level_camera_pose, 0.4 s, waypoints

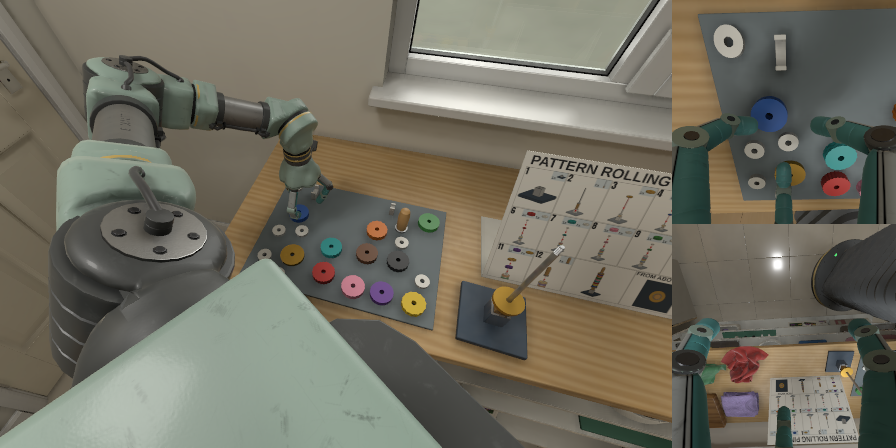R 536 229 -131, 0 100 0, -67 0 74, 142, tips 0 -82 147, 71 41 147, -71 41 147. L -83 621 543, 0 100 0, 98 0 21, 62, tips 0 39 141, 33 -20 141, -34 -20 141. Base. Head 48 52. Camera 694, 0 79 61, 100 0 0
R634557217500600500433500574142t500500500i500500500m500500500 L479655386500600500598500521062t500500500i500500500m500500500 B500500500 E500500

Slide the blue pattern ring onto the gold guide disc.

L474663389500600500598500519062
